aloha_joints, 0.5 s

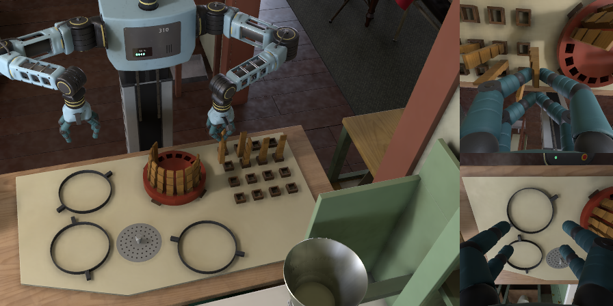R joints 101 74 -87 121 -80 100 138, 392 -290 1140, 0 0 -100, 0 100 0, 65, tips 19 -40 131, 19 40 131, -19 41 131, -19 -40 131. L joints 94 50 -94 115 -89 88 -22, 421 167 1056, 0 2 -100, 5 -100 -2, 1, tips 19 8 130, 19 -10 131, -19 -5 130, -19 4 130. Torso joints 791. Base. Camera 1637 -260 2455, -61 24 -76, 28 96 7
[1.635, 0.871, -1.649, 2.015, -1.552, 1.542, -0.382, 0.01, 0.019, 0.008, 0.130, 0.019, -0.010, 0.131, -0.019, -0.005, 0.130, -0.019, 0.004, 0.130, 1.764, 1.297, -1.511, 2.114, -1.398, 1.754, 2.405, 0.58, 0.019, -0.040, 0.131, 0.019, 0.040, 0.131, -0.019, 0.041, 0.131, -0.019, -0.040, 0.131, 0.791, 0.000, 0.000, 0.000]

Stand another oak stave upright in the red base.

[1.616, 0.573, -1.633, 1.860, -1.554, 1.555, -0.292, 0.00, 0.019, -0.021, 0.111, 0.019, 0.033, 0.097, -0.019, 0.033, 0.097, -0.019, -0.034, 0.096, 1.765, 1.298, -1.510, 2.116, -1.396, 1.754, 2.406, 0.57, 0.019, -0.040, 0.131, 0.019, 0.040, 0.131, -0.019, 0.040, 0.131, -0.019, -0.040, 0.131, 0.791, 0.000, 0.000, 0.000]
